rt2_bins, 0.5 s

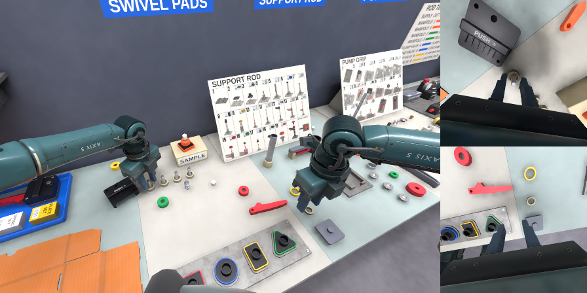R 338 -300 107, -1 0 -100, 19 -98 0, 35. L 567 107 32, 1 0 -100, 76 -65 0, 28. Base. Camera 112 -20 535, 74 -18 -65, -23 -97 0

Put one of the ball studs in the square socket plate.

0 128 128 128 128 128 128 173 128 128 128 128 128 128 255 128 128 128
